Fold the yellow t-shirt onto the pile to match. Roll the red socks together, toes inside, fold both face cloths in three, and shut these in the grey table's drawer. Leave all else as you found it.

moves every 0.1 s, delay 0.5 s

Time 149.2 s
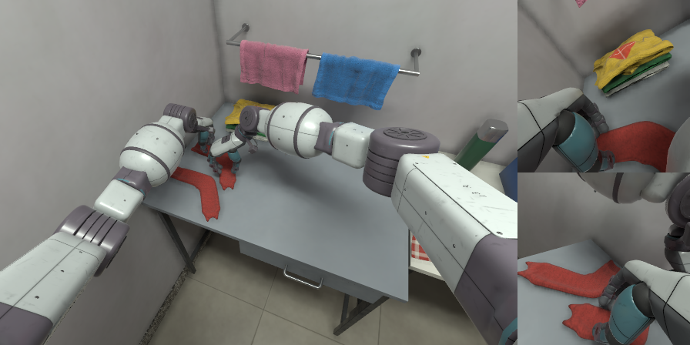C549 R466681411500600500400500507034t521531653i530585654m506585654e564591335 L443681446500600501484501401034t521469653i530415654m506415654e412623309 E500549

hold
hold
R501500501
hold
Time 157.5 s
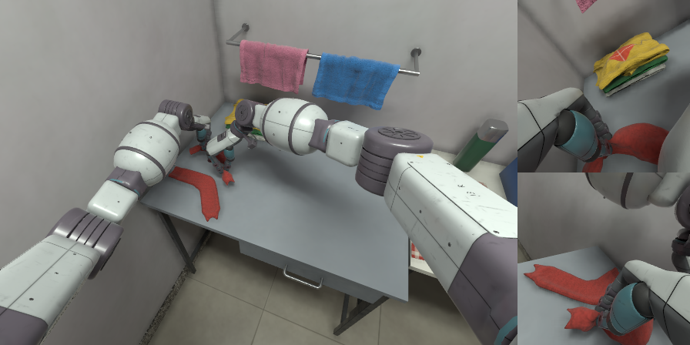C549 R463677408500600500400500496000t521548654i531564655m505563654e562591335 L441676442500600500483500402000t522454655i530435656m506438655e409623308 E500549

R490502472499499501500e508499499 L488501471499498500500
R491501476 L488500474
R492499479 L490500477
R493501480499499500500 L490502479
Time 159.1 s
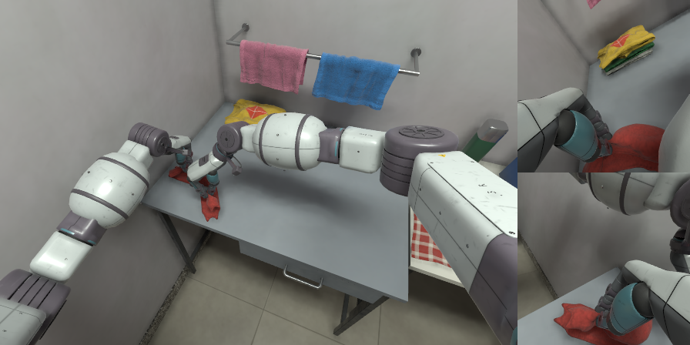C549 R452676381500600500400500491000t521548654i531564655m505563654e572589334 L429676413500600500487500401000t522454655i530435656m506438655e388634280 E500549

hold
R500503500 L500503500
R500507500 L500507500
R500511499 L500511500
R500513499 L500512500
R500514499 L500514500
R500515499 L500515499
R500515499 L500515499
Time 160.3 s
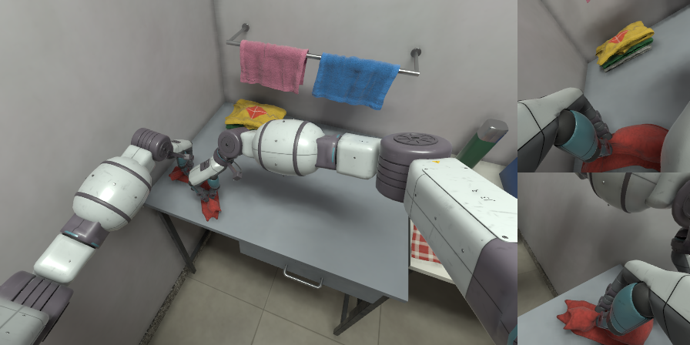C549 R452682380500600500400500491000t521548654i531564655m505563654e571593333 L429682413500600500487500401000t522454655i530435656m506438655e389635279 E500549

hold
L500502500
hold
hold
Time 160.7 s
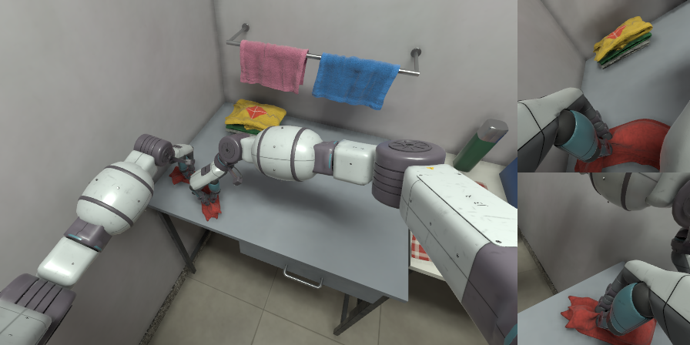C549 R452687380500600500400500491000t521548654i531564655m505563654e570596332 L429686413500600500487500401000t522454655i530435656m506438655e390637279 E500549

hold
Rt502517494 Lt501481493m500505497
Rt501508496i499496498m501504499 Lt501490496i499504498m499497499
Rt501492499i499514502m500515501 Lt500506498i500489499m499485500
Rt501483500i499520500m500521501 Lt500516499i500481500m500478501
R500501500t501481500i500522499m500518500 Lt500518500i500479501m501482500
R500501500t500483500i500520497m500516500 Lt500515500i500481499m501482500
Rt500493500i500514498m501511500 Lt500506500i500487499m500487500
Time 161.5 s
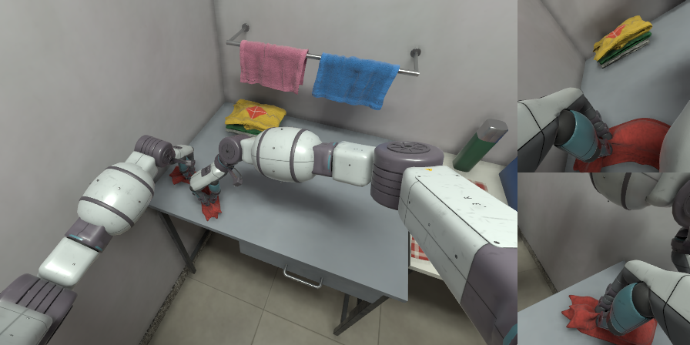C549 R452688381500600500400500491000t521548654i531564655m505563654e569597332 L429687413500600500487500401000t522454655i530435656m506438655e390637279 E500549

Rt500499500i500508499m501508501 Lt500501500i500490498m500490500
Rt500502500i500498501 Lt500499500i500496500
Ri500494501m500502501 Li500504501
Ri500494501m500500501 Li500506501m500499501
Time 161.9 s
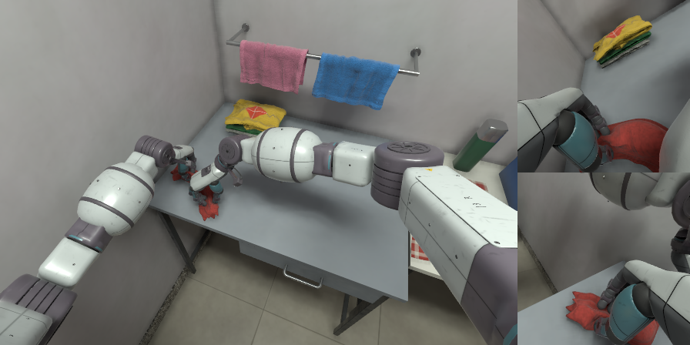C549 R452688380500600500400500491026t521535653i530580655m505581654e569597332 L429687413500600500487500401025t521466653i530420655m506420654e390637279 E500549

Li500506501m499501501
R500502500m500499501 Lm499502501
Ri500499500m499498501 L500502500m499503501
Rm499497501 Lm500503501
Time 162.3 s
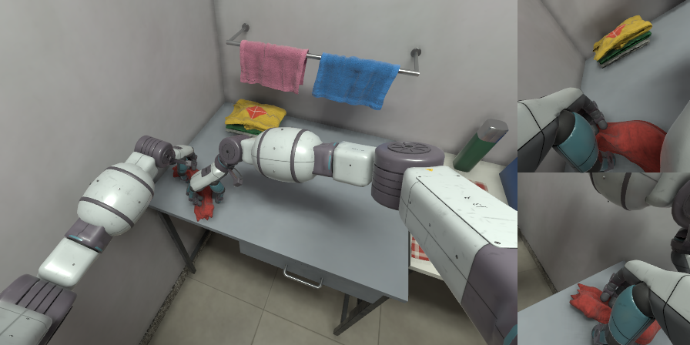C549 R452688380500600500400500491043t521528653i530593653m506591654e570597332 L429687413500600500487500401043t521471653i530407653m506408654e390637278 E500549

R501501500
Rm500498500 Lm500502500
Rm500498500
hold
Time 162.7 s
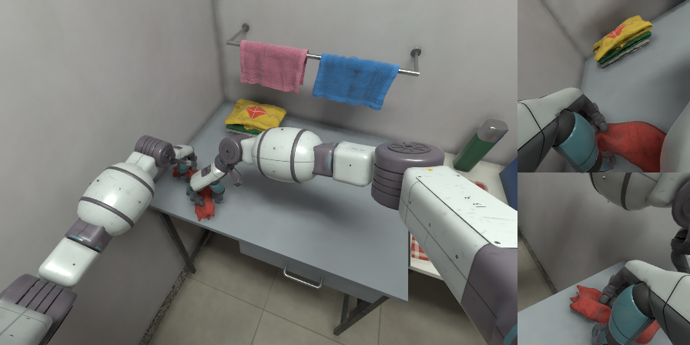C549 R452688380500600500400500491039t521529653i530587654m506590654e569597332 L429687413500600500487500401038t521470653i530413655m506410654e390637279 E500549

L499501500m500501501
hold
hold
Rm501500500
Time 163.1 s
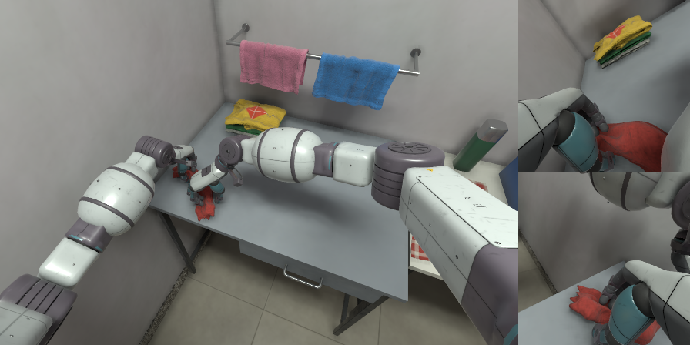C549 R452688380499600500400500491037t521529653i530586654m505587655e570597332 L429687413500600500487500401037t521470653i530414655m506413654e390637279 E500549

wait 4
Lm501499500
hold
hold
Rm499500500 Lm500499500 B498500498
B497500496
B495499493
Rm500501501 B494499492
L501501500m500498501 B492498490
Lm499498501 B491498489
B490498488
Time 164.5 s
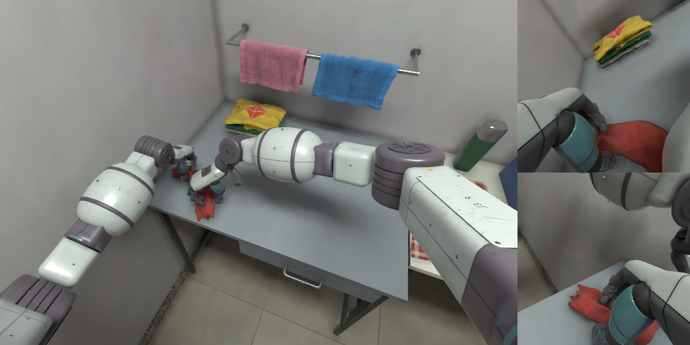C549 R452688380500600500400500491036t521529653i530586654m506586654e570597332 L429687413500600500487500401036t521470653i530414655m506414654e390637278 E500549

Li500500499 B489499488
B489498487
B489498487
Rm501500500 B489498487
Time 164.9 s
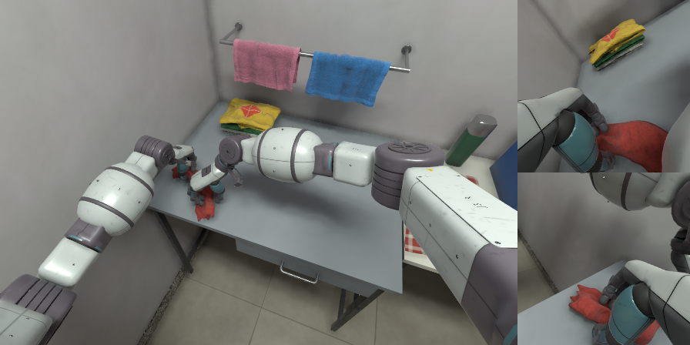C549 R452688380500600500400500491037t521529653i530586654m505586655e569597332 L429687413500600500487500401036t521470653i530414655m506414654e390637278 E500549

Li500500501 B490499487
Lm501499501 B491498487
B491498489
B492499491
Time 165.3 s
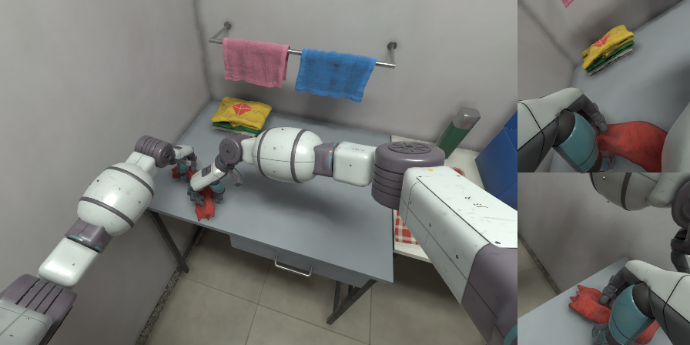C549 R452688380500600500400500491037t521529653i530586654m505586655e569597333 L429687413500600500487500401036t521470653i530414654m505413654e390637279 E500549

B493499493
B495499494
B497499496
Rm499500500
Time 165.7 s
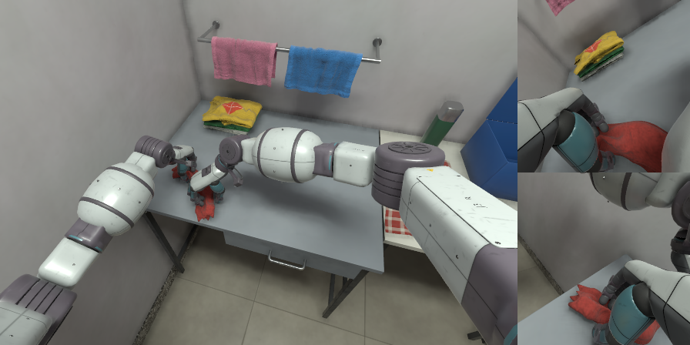C549 R452688380500600500400500491037t521529653i530586654m506586655e569597333 L429687413500600500487500401036t521470653i530414655m506413655e390637279 E500549

B499500499
Lm500499500 B498500497
B496500495
B495499493
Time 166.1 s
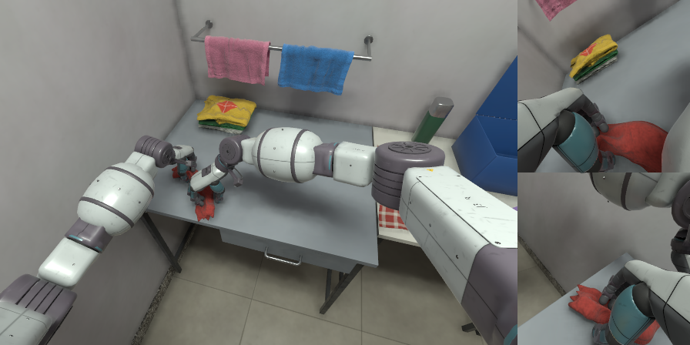C549 R452688380500600500400500491037t521529653i530586654m506586655e570597332 L429687413500600500487500401036t521470653i530414655m506413655e390637279 E500549

Lm499499500 B493499492
B492498490
B490498489
Rm501500500 B490498488
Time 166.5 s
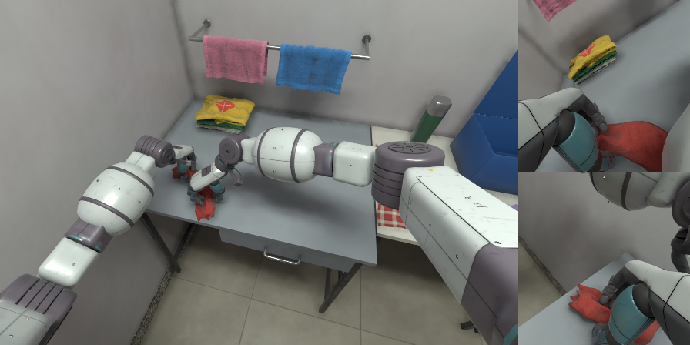C549 R452688380500600500400500491037t521529653i530586654m505586654e570597332 L429687413500600500487500401036t521470653i530414655m506414654e390637278 E500549

Lm500499501 B489498487
B489498486
B489498487
R500501500m500501501 Li500500499m501499501 B490499487
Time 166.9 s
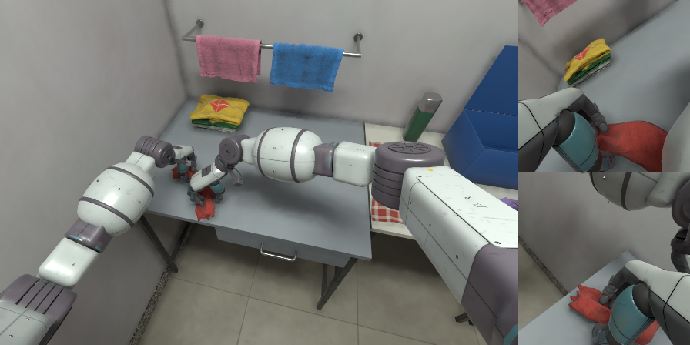C549 R452688380500600500400500491037t521529653i530586654m505586654e569597332 L429687413500600500487500401036t521470653i530414655m505414654e390637278 E500549

B490499488
B491499489
B492498491
B494499492
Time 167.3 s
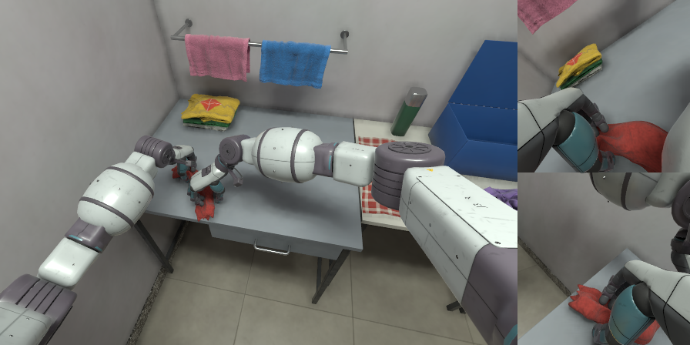C549 R452688380500600500400500491037t521529653i530586654m506586654e569597333 L429687413500600500487500401036t521470653i530414655m505414654e390637279 E500549

B495499494
B497499496
Rm499499500
Li500500501 B499500499
